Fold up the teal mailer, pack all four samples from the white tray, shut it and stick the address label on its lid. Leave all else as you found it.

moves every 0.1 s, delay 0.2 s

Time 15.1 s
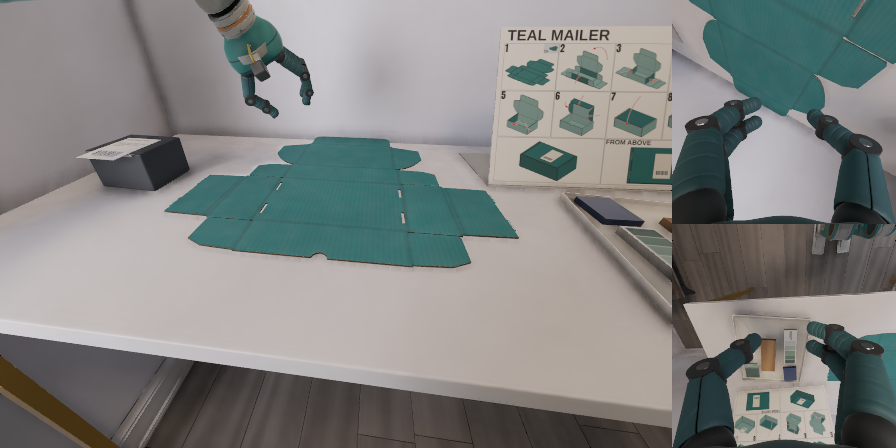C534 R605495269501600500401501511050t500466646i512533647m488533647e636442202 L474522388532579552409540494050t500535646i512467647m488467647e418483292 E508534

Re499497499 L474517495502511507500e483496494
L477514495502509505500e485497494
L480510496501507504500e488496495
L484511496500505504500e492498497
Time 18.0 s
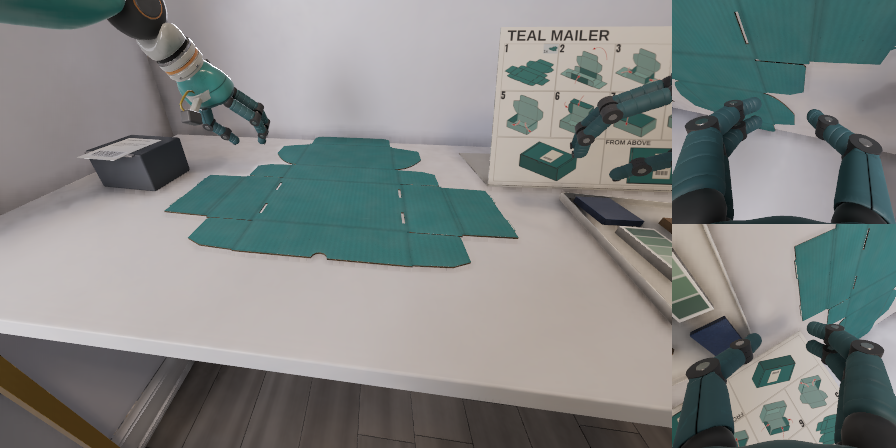C534 R588533342465585539414454524050t500466646i512533647m488533647e623486247 L454536383532582548406523524050t500535646i512467647m488467647e405480287 E508534

R450505540508493490500e462492537
R455500535508493490500e464489532
R461497529508494490500e468489525
R468494523508495491500e473490519
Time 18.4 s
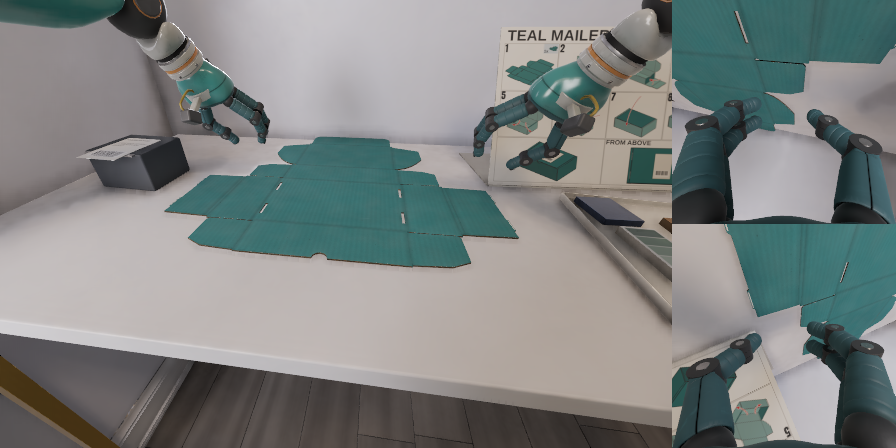C534 R564538362471585545408463510050t500466646i512533647m488533647e606484266 L454535384532582548406523524050t500535646i512467647m488467647e405480287 E508534

R475494517506495493500e479491514
R483496512504496495500e485494510
R490497507503498497500e491497505
R496498503e497498501
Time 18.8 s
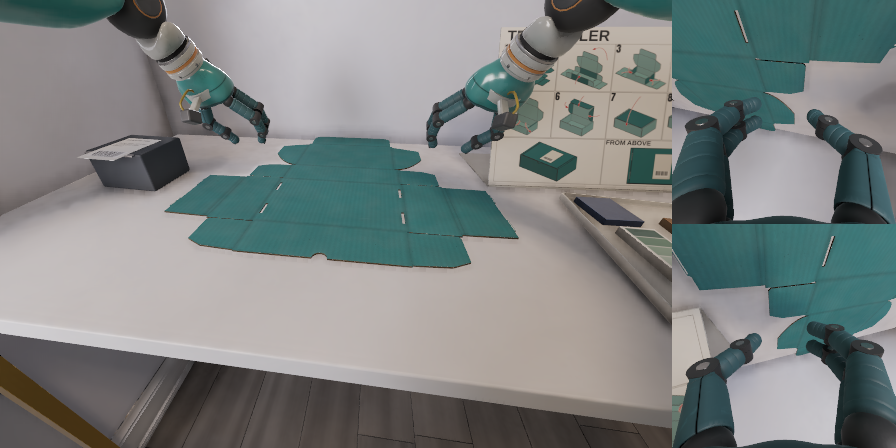C534 R549536372477583551403475498050t500466646i512533647m488533647e593480275 L454536384532582548406523524050t500535646i512467647m488467647e405480287 E508534

hold
hold
hold
hold
